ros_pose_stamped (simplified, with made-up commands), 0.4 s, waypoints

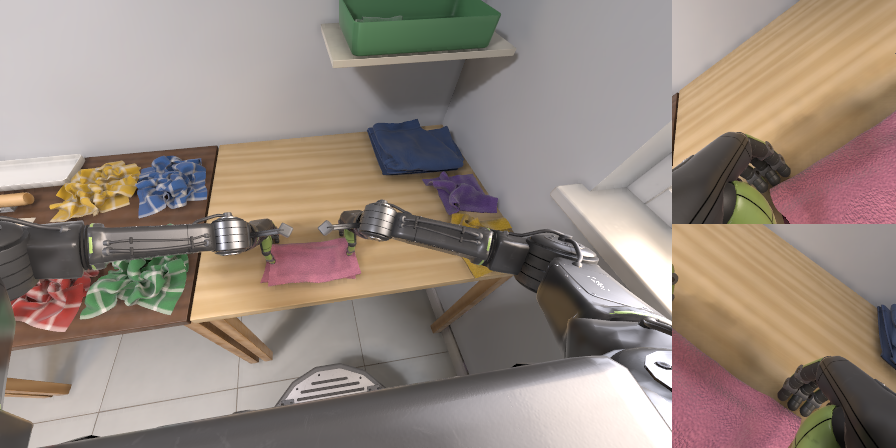R 474 -93 814, -9 11 -99, 99 6 -8, 50, tips 15 13 124, 21 80 125, 4 77 125, -12 77 121, -28 79 110. L 478 109 812, -10 -11 -99, -99 7 9, 50, tips 15 -14 125, 21 -80 126, 4 -78 125, -12 -77 121, -28 -80 110. Base. Head -8 54. Camera 96 -10 1431, 58 -8 -81, -14 -99 0
right_pose: {position: {x: 0.4735, y: -0.0926, z: 0.8141}, orientation: {x: -0.684, y: -0.726, z: -0.011, w: 0.070}}
right_gripper: {position: 0.0502}
right_thumb: {thumb_x: 0.0149, thumb_y: 0.0132, thumb_z: 0.1244}
right_index: {index_x: 0.0209, index_y: 0.0799, index_z: 0.1253}
right_middle: {middle_x: 0.0040, middle_y: 0.0770, middle_z: 0.1251}
right_ring: {ring_x: -0.0123, ring_y: 0.0772, ring_z: 0.1214}
right_little: {little_x: -0.0280, little_y: 0.0793, little_z: 0.1098}
left_pose: {position: {x: 0.4779, y: 0.1086, z: 0.8121}, orientation: {x: 0.682, y: -0.728, z: 0.006, w: 0.076}}
left_gripper: {position: 0.0503}
left_thumb: {thumb_x: 0.0147, thumb_y: -0.0135, thumb_z: 0.1245}
left_index: {index_x: 0.0208, index_y: -0.0798, index_z: 0.1257}
left_middle: {middle_x: 0.0040, middle_y: -0.0779, middle_z: 0.1252}
left_ring: {ring_x: -0.0123, ring_y: -0.0773, ring_z: 0.1214}
left_little: {little_x: -0.0277, little_y: -0.0804, little_z: 0.1096}
base: {forward: 0.0000, left: 0.0000, turn_left: 0.000}
head: {pan: -0.140, tilt: 0.943}

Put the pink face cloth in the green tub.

right_pose: {position: {x: 0.4910, y: -0.0928, z: 0.8184}, orientation: {x: -0.687, y: -0.724, z: -0.020, w: 0.056}}
right_gripper: {position: 0.0508}
right_thumb: {thumb_x: 0.0148, thumb_y: 0.0139, thumb_z: 0.1245}
right_index: {index_x: 0.0211, index_y: 0.0795, index_z: 0.1258}
right_middle: {middle_x: 0.0041, middle_y: 0.0796, middle_z: 0.1249}
right_ring: {ring_x: -0.0124, ring_y: 0.0794, ring_z: 0.1212}
right_little: {little_x: -0.0275, little_y: 0.0817, little_z: 0.1090}
left_pose: {position: {x: 0.4949, y: 0.1069, z: 0.8174}, orientation: {x: 0.685, y: -0.726, z: 0.013, w: 0.062}}
left_gripper: {position: 0.0511}
left_thumb: {thumb_x: 0.0152, thumb_y: -0.0140, thumb_z: 0.1246}
left_index: {index_x: 0.0209, index_y: -0.0796, index_z: 0.1252}
left_middle: {middle_x: 0.0041, middle_y: -0.0800, middle_z: 0.1253}
left_ring: {ring_x: -0.0126, ring_y: -0.0801, ring_z: 0.1211}
left_little: {little_x: -0.0271, little_y: -0.0819, little_z: 0.1095}
